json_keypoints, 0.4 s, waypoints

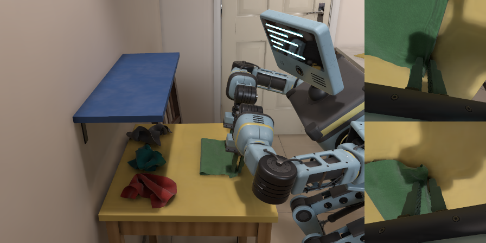R 467 -69 19, 19 1 -98, -98 1 -19, 16. L 468 104 18, 19 0 -98, -98 -1 -19, 10. Base. Camera 561 1156 715, 8 -90 -44, -100 -6 -5
{"right": {"points": [444.9, -69.8, 136.8, 484.9, -69.1, 22.2, 449.5, -68.9, 15.5]}, "left": {"points": [445.6, 103.5, 135.5, 453.0, 103.8, 14.8, 482.8, 104.0, 20.4]}, "base": [0.0, 0.0, 0.000]}

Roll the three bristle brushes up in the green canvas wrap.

{"right": {"points": [442.7, -69.9, 136.7, 485.6, -69.2, 22.7, 444.5, -69.0, 14.9]}, "left": {"points": [443.3, 103.4, 135.4, 445.1, 103.6, 13.6, 486.3, 104.0, 21.5]}}
